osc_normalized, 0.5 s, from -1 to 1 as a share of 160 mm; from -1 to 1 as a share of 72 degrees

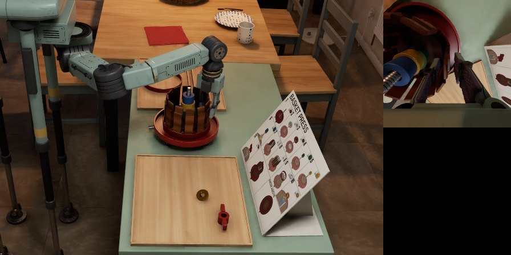R 714 -171 139, 0 0 -100, 89 -46 0, 31. Base. Camera 525 -1712 1187, 7 80 -59, 100 -4 7

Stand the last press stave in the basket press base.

[-0.001, 0.009, 0.258, 0.000, 0.001, -0.004, 0.48, 0.000, 0.000, 0.000]
